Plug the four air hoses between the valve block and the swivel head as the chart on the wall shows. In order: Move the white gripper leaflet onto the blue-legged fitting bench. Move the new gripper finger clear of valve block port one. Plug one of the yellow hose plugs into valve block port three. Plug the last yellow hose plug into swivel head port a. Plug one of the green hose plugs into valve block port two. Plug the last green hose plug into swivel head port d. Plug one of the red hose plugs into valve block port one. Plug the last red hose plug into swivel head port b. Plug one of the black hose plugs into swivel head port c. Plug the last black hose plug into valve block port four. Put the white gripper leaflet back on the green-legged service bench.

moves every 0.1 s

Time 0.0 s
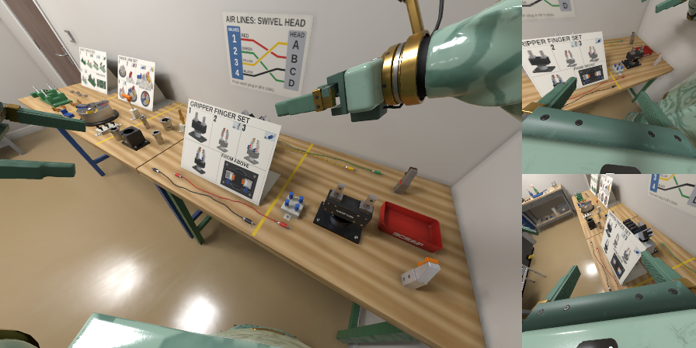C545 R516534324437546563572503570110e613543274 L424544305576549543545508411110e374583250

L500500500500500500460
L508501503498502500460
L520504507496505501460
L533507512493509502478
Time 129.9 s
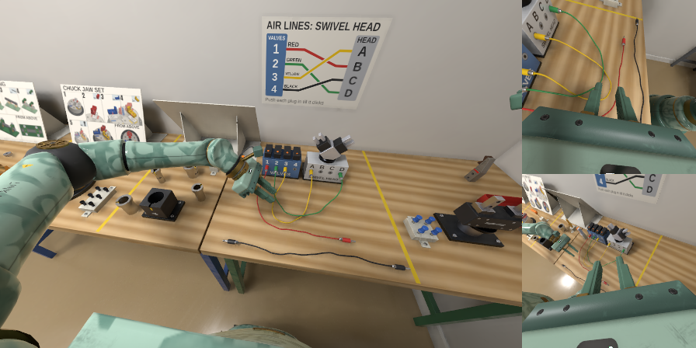C545 R593529311459564565585500553026e636530217 L507612332573567486481500402026e407557304

B486454504
L500500500 B486454504
B486454505
B486455505
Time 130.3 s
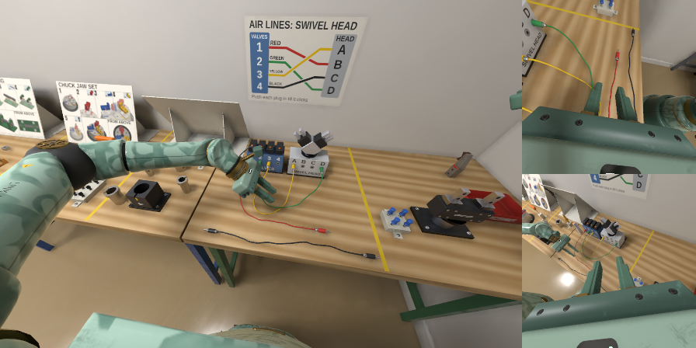C545 R593529311459564565585500553026e636530217 L507612332573567486481500402026e407557304

B486457504
B487459503
B488462504
B489465504
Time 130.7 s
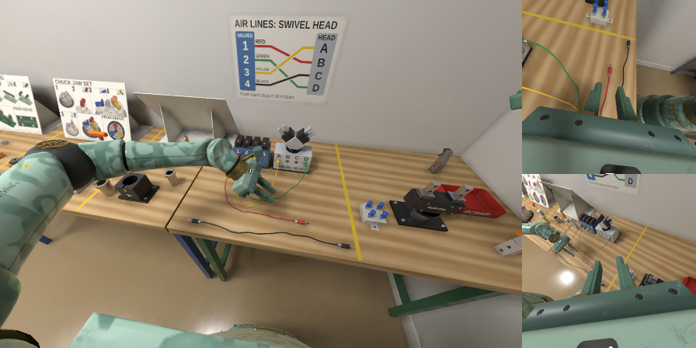C545 R593529311459564565585500553026e636530217 L507612332573567486481500402026e407557304

B490469503
B492474502
B494480502
B495485501
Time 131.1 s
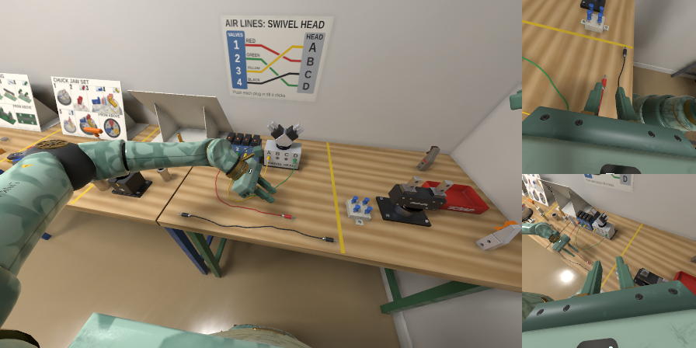C545 R593529312459564565585500553026e636530218 L507612332573567486481500402026e407557305

B497490501
hold
hold
hold
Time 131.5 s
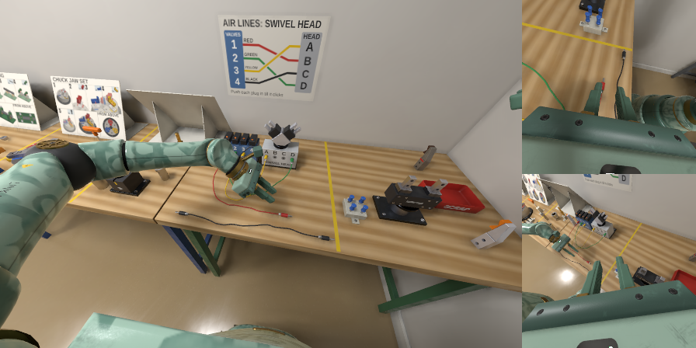C545 R593529311459564565585500553026e636530217 L507612332573567486481500402026e407557304

hold
hold
L501512499
L501526500
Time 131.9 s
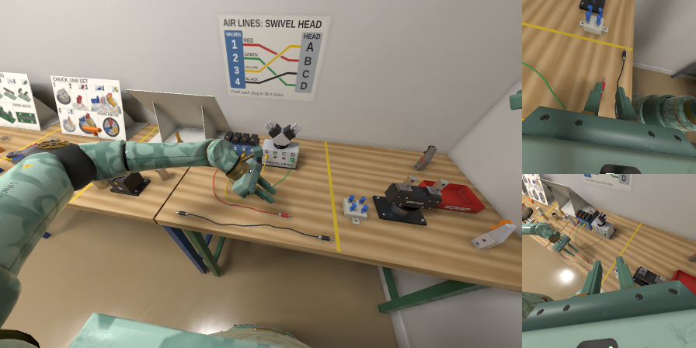C545 R593529311459564565585500553026e636530217 L507612332573567486481500402026e407558304

L500532500
L500528500
L500517499
hold
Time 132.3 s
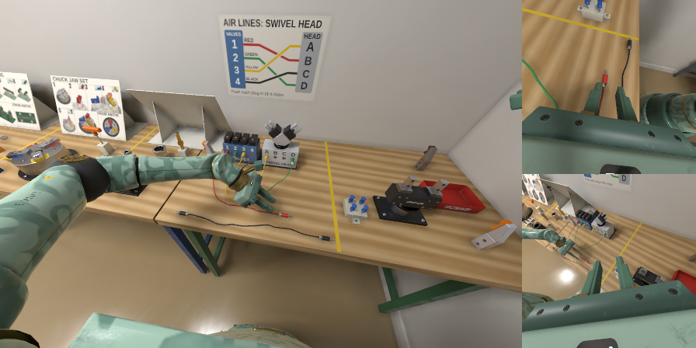C545 R593529311459564565585500553026e636530217 L507625332573567486481500402026e410565303

hold
L500500500
hold
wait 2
L510505500
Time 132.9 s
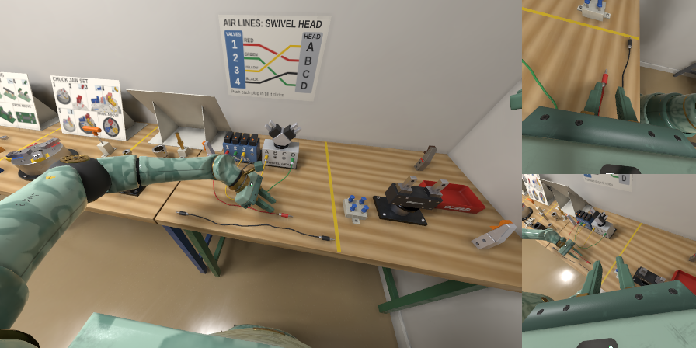C545 R593529311459564565585500553026e636530217 L507626332573567486481500402026e410565303

L520511500
L525515500
L523515500
L515516499
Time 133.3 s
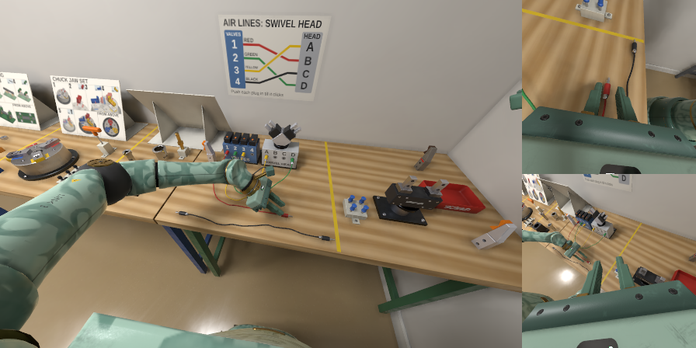C545 R593529311459564565585500553026e636530217 L517631332573567485481500402026e419569305

L507517499
L502514500
L501510500500500500492
L500506500
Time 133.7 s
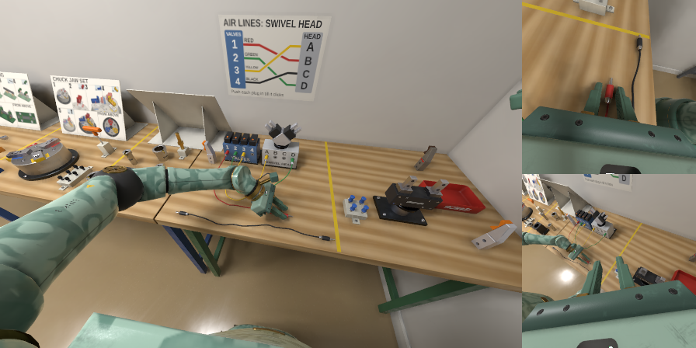C545 R593529311459564565585500553026e636530217 L519637332573567486481500402026e423573304

L499504500
hold
hold
L500500500500499500482
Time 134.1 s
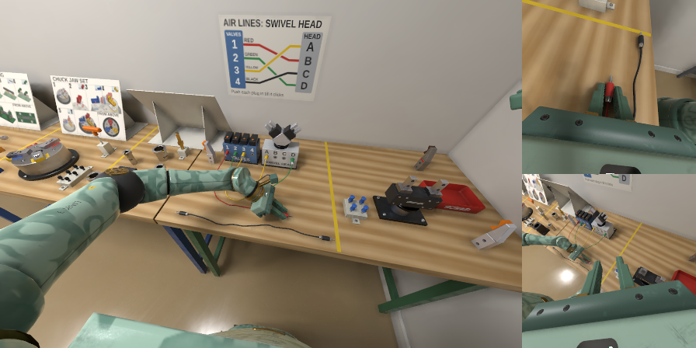C545 R593529311459564565585500553026e636530217 L519639332573567485481500402018e423574304

hold
L500500499
hold
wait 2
L500499499500501500510
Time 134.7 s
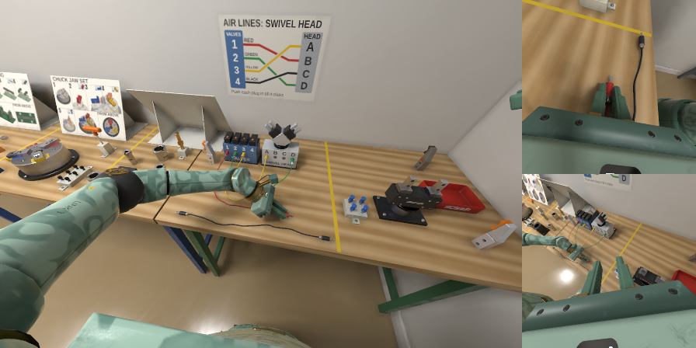C545 R593529311459564565585500553026e636530217 L519639332573567486481500402012e423574304

L500499499500501500505
L500499500
hold
L500501500
L500502500
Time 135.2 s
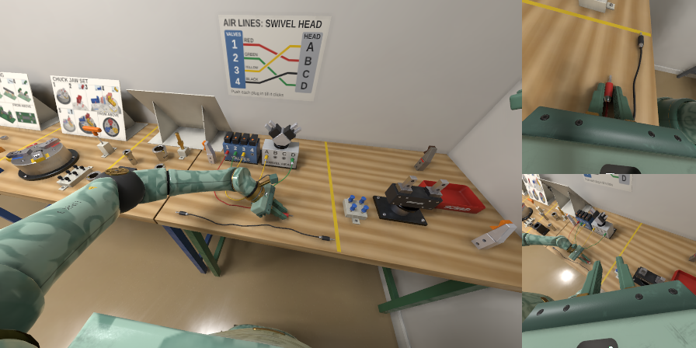C545 R593529311459564565585500553026e636530217 L519639332573567485481500402017e423574304

L500503500
hold
hold
hold
L501502499
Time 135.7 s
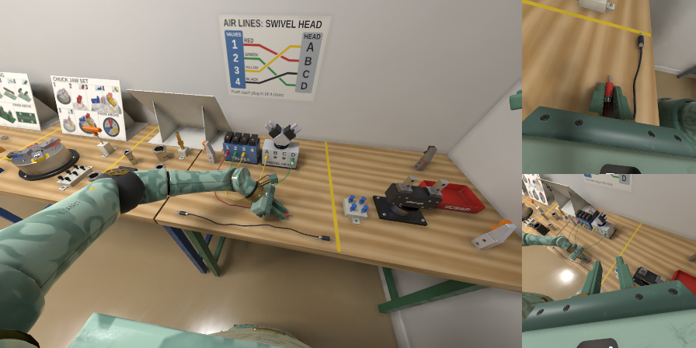C545 R593529312459564565585500553026e636531217 L519639332573567485481500402017e423574304

L501501499500499500483
hold
hold
L501501499
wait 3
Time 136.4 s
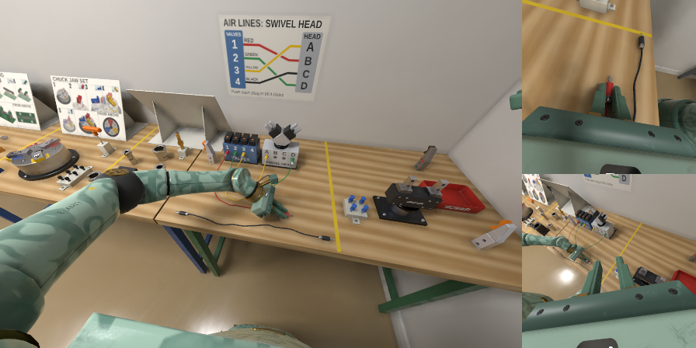C545 R593529311459564565585500553026e636530217 L519639332573567486481500402013e423574304

L501490499
L500478499
L499466500
L499461500500500501500
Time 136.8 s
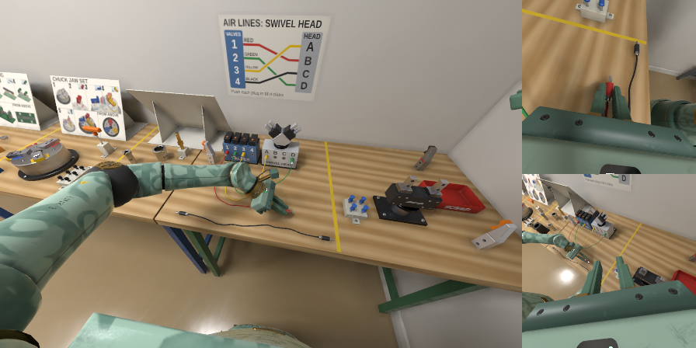C545 R593529311459564565585500553026e636530217 L519631332573567486482500402013e420569305

L499464503500495501500
L500471506500488500500e490474505
L499483510500484500500
L498492514500483500500
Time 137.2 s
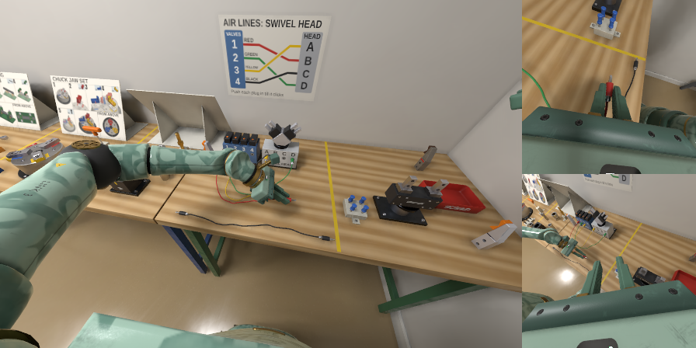C545 R593529311459564565585500553026e636530217 L519619334574567495493500400013e416558308

L497497517500482500500
L497498517500481500500
L497499517500481500500
L496498517500482500500
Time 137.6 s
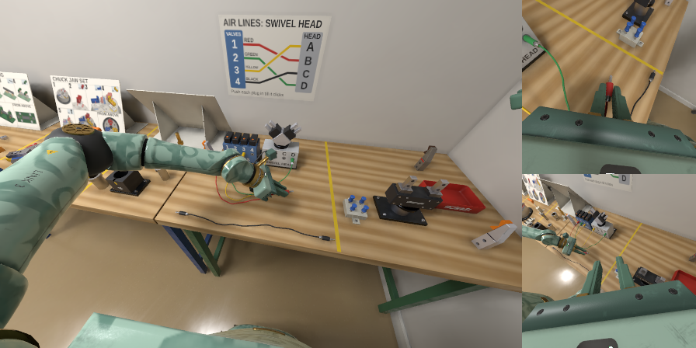C545 R593529311459564565585500553026e636530217 L517617342572567518523500403013e417551309

L496498517500482500500e499504499
L496498518500481500500e497515497
L496497519500480500500e497519496
L495497518500481500500e500518497
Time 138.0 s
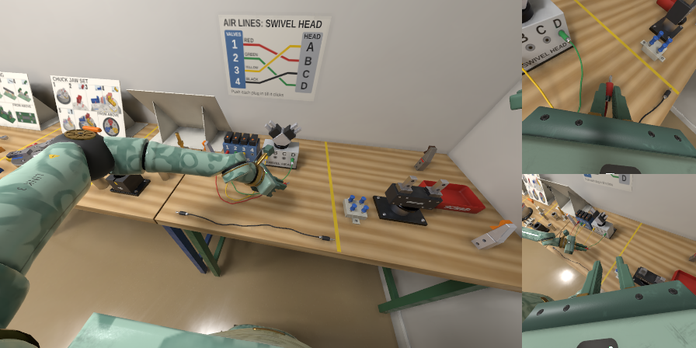C545 R593529311459564565585500553026e636530217 L516617349565567536548500412013e416555308

L495497517500481500500e503515498
L495498516500481500500e506513499
L495498516501481500500e508510500
L495498516501481500500e510507501
